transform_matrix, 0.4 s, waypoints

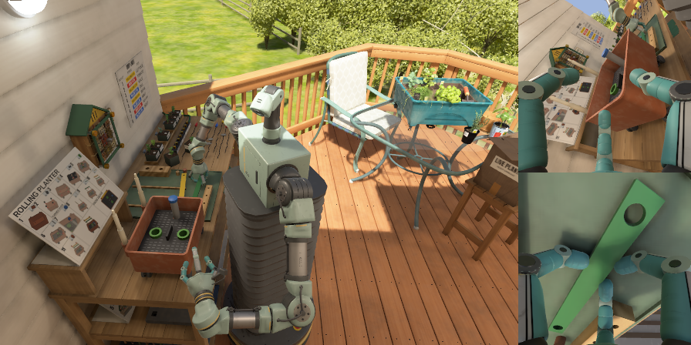R 187 -576 810, 0 0 -100, -88 48 0, 30, tips 0 -28 133, 15 12 132, -18 12 131. L 390 154 1076, -11 -99 0, -86 10 -50, 67, tips 0 42 146, 36 -21 147, -36 -21 146. Base. Camera 478 867 1999, -34 -72 -61, -91 42 1
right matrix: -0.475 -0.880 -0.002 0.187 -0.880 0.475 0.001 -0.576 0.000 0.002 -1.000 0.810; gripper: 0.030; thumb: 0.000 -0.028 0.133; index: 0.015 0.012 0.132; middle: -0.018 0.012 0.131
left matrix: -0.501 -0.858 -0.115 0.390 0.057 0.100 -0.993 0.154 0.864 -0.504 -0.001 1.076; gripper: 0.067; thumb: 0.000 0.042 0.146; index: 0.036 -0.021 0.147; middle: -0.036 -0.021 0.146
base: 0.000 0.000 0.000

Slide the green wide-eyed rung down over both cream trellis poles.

right matrix: -0.474 -0.881 -0.003 0.186 -0.881 0.474 0.000 -0.576 0.001 0.002 -1.000 0.877; gripper: 0.015; thumb: 0.000 -0.020 0.130; index: 0.013 0.003 0.128; middle: -0.018 0.007 0.129
left matrix: -0.500 -0.858 -0.115 0.390 0.059 0.099 -0.993 0.153 0.864 -0.504 0.001 1.077
